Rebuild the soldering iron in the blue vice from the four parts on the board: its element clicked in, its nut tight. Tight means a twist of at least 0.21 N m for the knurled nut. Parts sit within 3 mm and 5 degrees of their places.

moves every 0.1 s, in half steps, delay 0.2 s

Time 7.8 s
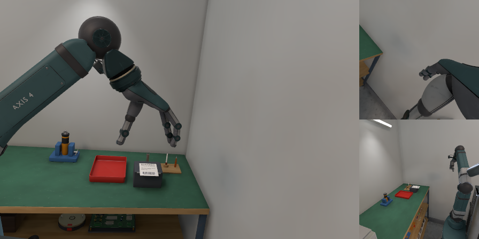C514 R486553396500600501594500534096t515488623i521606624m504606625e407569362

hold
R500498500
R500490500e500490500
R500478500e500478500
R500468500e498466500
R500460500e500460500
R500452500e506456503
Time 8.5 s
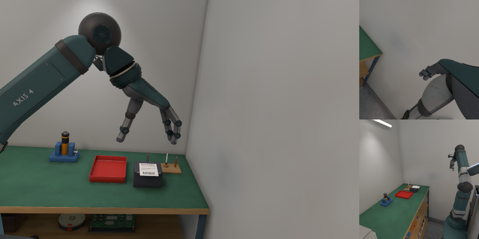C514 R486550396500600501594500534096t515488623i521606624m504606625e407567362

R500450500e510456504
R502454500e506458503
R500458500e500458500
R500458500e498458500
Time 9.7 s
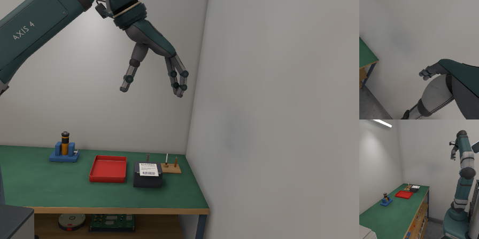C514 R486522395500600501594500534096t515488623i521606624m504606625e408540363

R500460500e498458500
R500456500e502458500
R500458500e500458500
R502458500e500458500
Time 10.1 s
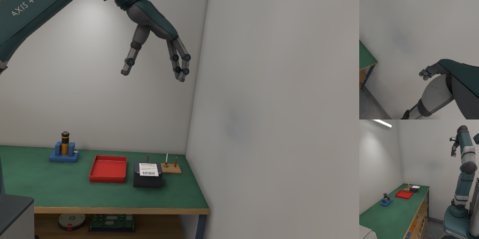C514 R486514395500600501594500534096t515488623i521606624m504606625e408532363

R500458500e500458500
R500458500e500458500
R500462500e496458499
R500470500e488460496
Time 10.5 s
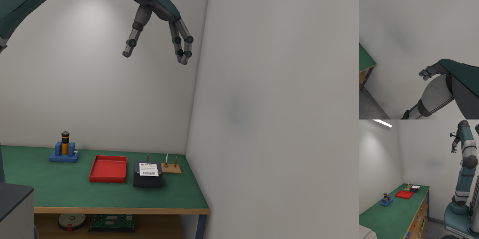C514 R486504395500600501594500534096t515488623i521606624m504606625e408523363

R500480500e488470496
R500490500
hold
hold
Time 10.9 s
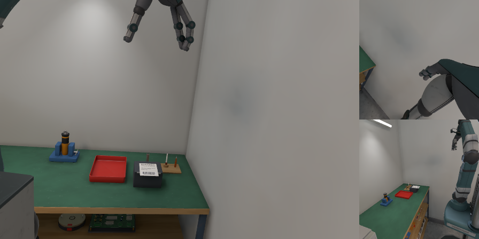C514 R486498395500600501594500534096t515488623i521606624m504606625e406515362

hold
R500498500
hold
B507500500
B521500500
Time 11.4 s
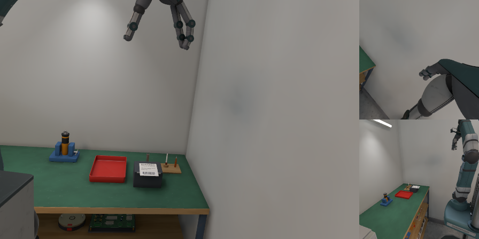C514 R486498395500600501594500534096t515488623i521606624m504606625e407514362

B537500500
B548500500
B553500500
B549500500
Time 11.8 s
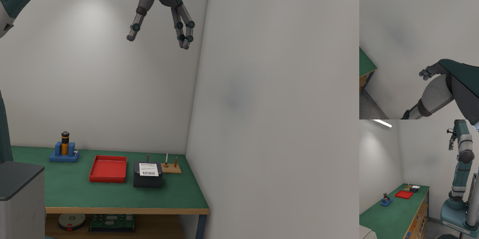C514 R486498406500600501594500534096t515488623i521606624m504606625e407514370

B539500500
B524500500
hold
hold
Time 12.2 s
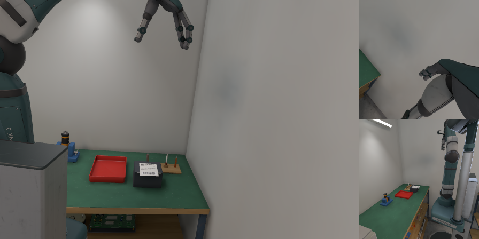C514 R487498426500600500594500534096t515488623i521606624m504606625e408514390

hold
hold
hold
hold
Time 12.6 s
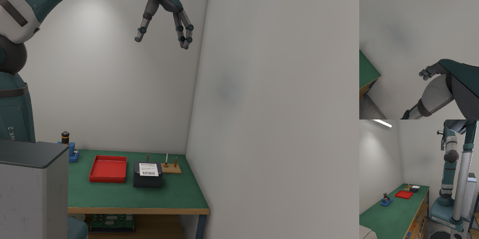C514 R487498426500600501594500534096t515488623i521606624m504606625e408514393

hold
Ri499500500m500495500
Ri497500500m500471496
Ri495500500m501447477
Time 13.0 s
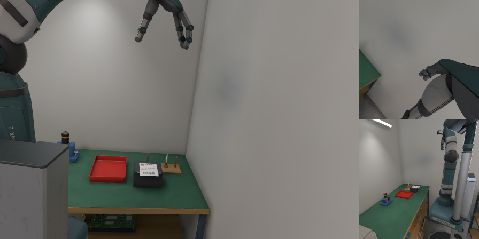C514 R487498426500600501594500534096t515488623i521606624m504606625e408514393

Ri495500500m502448460
Rm502469456
Rm501489471
hold
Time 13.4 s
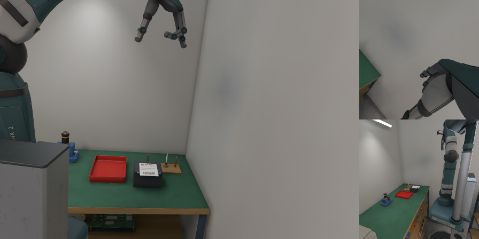C514 R487498426500600501594500534074t515488623i516605624m505549595e408514393

hold
hold
hold
R501504516498492498500t500508502i500486502
R502510535497482495500t500511502i500483502
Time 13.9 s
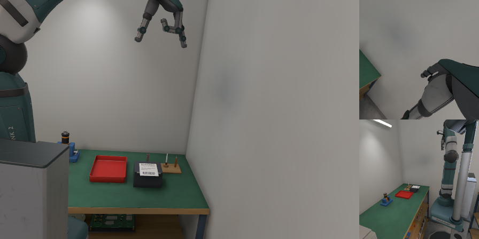C514 R487498426500600501594500534072t515488623i515605624m506543575e408514393

R504516551497474495500t500514501i500485501
R504518563497470493500t500511500i500489500
R506520576495466493500t500509500i500490500
R504522584495464491500t500510500i500489500
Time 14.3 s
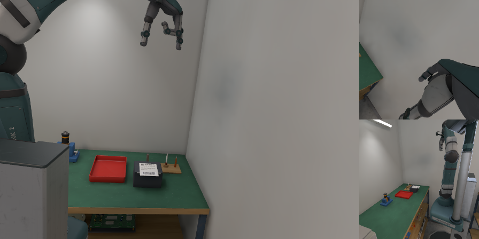C514 R487499432502600499590499544053t515499625i515589626m506543575e408514391

R505524590498462489500t500510500i500489500
R503526592498464489500t500509500i500488500
R502526596498464489500t500509500
R503528602496464489500t500509500i500493500
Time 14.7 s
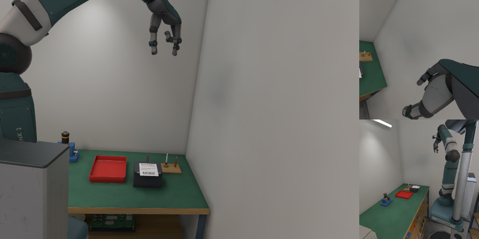C514 R489504448509600497575495566034t515511625i515576626m506543574e412514390

R502530608498462488500t500510500
R502532610498464486500t500503499i500494499
R502532610498466486500t501514496i502484495m500500498
R502532612498468486500t500504499i500496499m500501500
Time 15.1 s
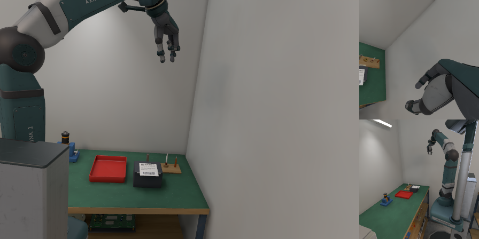C514 R491510468518598497555493583018t515522625i515567626m506543574e418513393

R504532612498470486500t501514497i502490497m500500498
R502532612501470484500t499498502i498509503m500500501
R502532612501472484500
R502532610501474484500i498509502
